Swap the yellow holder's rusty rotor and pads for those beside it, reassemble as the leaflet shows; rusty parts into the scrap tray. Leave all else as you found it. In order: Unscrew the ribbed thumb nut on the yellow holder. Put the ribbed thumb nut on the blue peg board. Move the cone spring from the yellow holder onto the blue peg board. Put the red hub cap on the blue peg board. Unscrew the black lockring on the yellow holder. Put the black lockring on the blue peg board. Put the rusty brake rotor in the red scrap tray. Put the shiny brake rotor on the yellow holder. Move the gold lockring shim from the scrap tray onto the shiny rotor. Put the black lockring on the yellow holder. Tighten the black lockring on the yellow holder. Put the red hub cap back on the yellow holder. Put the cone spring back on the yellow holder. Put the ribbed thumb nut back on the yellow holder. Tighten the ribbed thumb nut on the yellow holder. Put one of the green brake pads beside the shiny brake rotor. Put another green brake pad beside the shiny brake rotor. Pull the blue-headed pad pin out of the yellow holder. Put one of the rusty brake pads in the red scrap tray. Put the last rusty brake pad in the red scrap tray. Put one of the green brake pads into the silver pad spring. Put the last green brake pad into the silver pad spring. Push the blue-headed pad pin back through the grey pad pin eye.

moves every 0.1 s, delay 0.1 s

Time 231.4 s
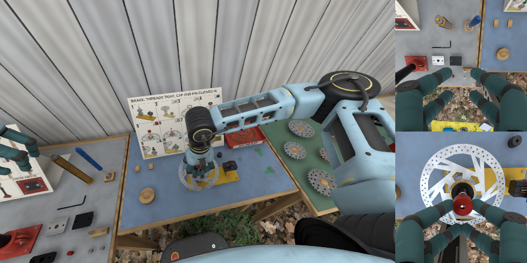C549 R504614307500600500598500520020t519484630i519520631m481506627r481494627e579545312 L400570291500600500598500520023t519520631i519480631m481480631r481520631e376539222

hold
R502499499
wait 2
R501500500
Rt500512496i500479492m500492496r500508496
R501501500
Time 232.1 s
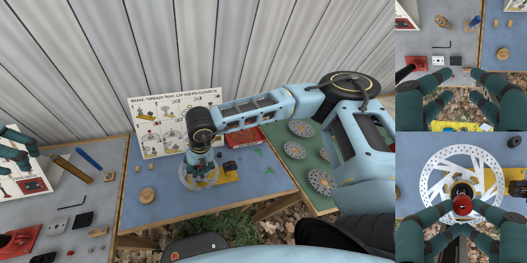C549 R505614307500600500598500520020t519484630i519520631m481506628r481494627e580545312 L400570291500600500598500520023t519520631i519480631m481480631r481520631e376539222

hold
R501501500t500511496i500480492m500493496r500507496
R501501500r500506497
R501501499i500481493m500494497
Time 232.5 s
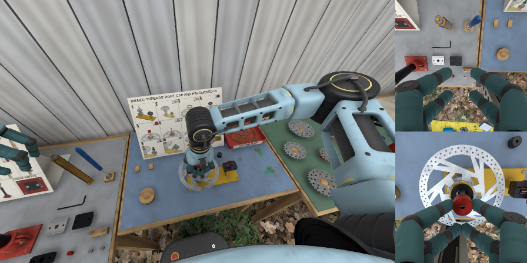C549 R504614308500600500598500520020t519484631i519520631m481506628r481494627e579545312 L400570291500600500598500520023t519520631i519480631m481480631r481520631e376539222

hold
hold
R502500498
hold
R502500499
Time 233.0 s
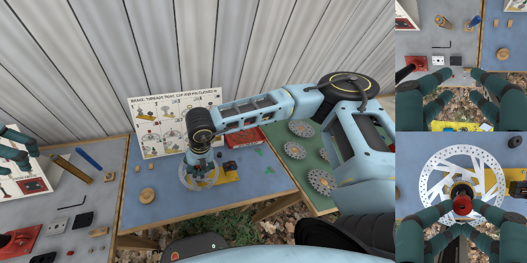C549 R505615307500600500598500520020t518484631i519520631m481506627r481494627e579545312 L400570291500600500598500520023t519520631i519480631m481480631r481520631e376539222

hold
hold
R501500499
R501501499
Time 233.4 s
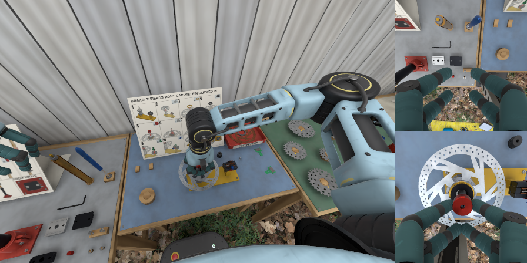C549 R505615307500600500598500520020t518484631i519520631m481506627r481494627e580545312 L400570290500600500598500520023t519520631i519480631m481480631r481520631e376539222

R501502499
R501503499
hold
hold
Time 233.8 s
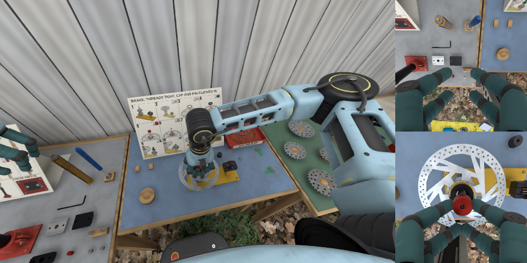C549 R505615307500600500598500520020t518484631i519520631m481506627r481494627e579545312 L400570291500600500598500520023t519520631i519480631m481480631r481520631e376539222

hold
hold
R501505499
R501510499
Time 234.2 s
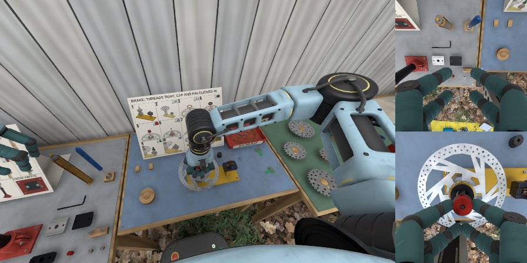C549 R505616307500600500598500520020t518484631i519520631m481506627r481494627e579545312 L400570290500600500598500520023t519520631i519480631m481480631r481520631e376539222

R501513499
R501512499
R502510499
R502509499
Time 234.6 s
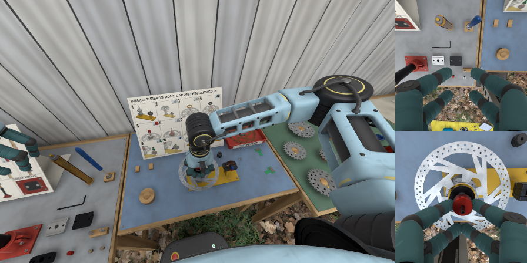C549 R504619307500600500598500520020t518484631i519520631m481506627r481494627e579547313 L400570291500600500598500520023t519520631i519480631m481480631r481520631e376539222

R501508499
R501508499
hold
Ri499480492m500493496r500507496
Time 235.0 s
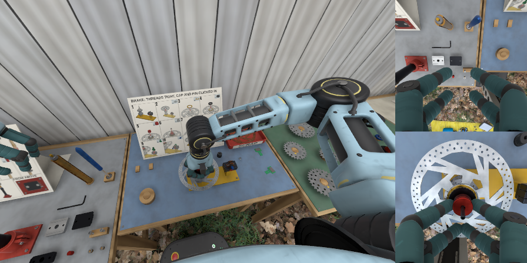C549 R505621308500600500598500520020t519484630i519520631m481506627r481494627e579548313 L400570291500600500598500520023t519520631i519480631m481480631r481520631e376539222

Rt500511496i499479492m500492496r500508496
Rt500512496i499478491m500491496r500509496
Rt500513495i499477490m500490495r500510495
Ri499476490
R502503499t500520491i499466483m500480488r500519488
R502500499t500525487i499460475m500474481r500526481
R502498499i499459475m500473481r500526481
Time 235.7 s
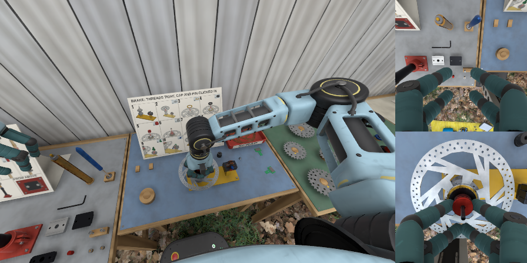C549 R504622308500600501598500520019t519485630i519520631m481505627r481495627e579548313 L400570291500600500598500520023t519520631i519480631m481480631r481520631e376539222

R502496499t500526487r500527481
Ri499459475
hold
R501497499
R501497499
